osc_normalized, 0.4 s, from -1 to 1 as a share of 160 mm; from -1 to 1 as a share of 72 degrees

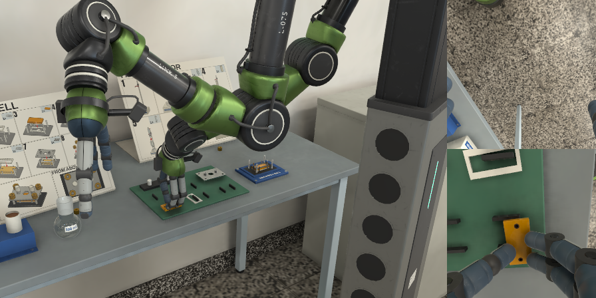R 406 168 35, 4 0 -100, -95 31 -4, 9, tips 0 -14 145, 12 12 146, -12 12 146. L 190 569 321, 0 0 -100, -67 74 0, 126, tips 0 75 145, 12 -74 147, -12 -74 147. Base. Camera -371 996 681, 54 -74 -40, -80 -60 2

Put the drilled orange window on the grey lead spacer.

[-0.012, -0.063, 0.196, 0.000, 0.000, 0.000, 1.00, 0.000, 0.000, 0.000, 0.000, 0.000, 0.000, 0.000, 0.000, 0.000, 0.000, 0.000, 0.000, 0.000, 0.000, 0.000, -1.00, 0.000, 0.000, 0.000, 0.000, 0.000, 0.000, 0.000, 0.000, 0.000, 0.000, 0.000, 0.000]
